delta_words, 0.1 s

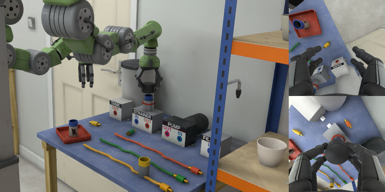R 38 462 1606, 0 100 -1, 99 0 10, 43, tips 18 -29 146, 18 30 146, -18 29 146, -18 -28 146. L -257 467 1659, 0 100 0, -29 0 96, 80, tips 19 48 147, 18 -48 147, -18 -48 146, -18 48 146. Base. Camera 667, 1 30 95, 100 -4 0

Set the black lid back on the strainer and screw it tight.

R right 3 away 2 tipaway 1 ccw 1 close 15t499520494i505471491m505470488r505528490 L near 1 open 1t500500500i500500500m500500501r500501501 B500500500
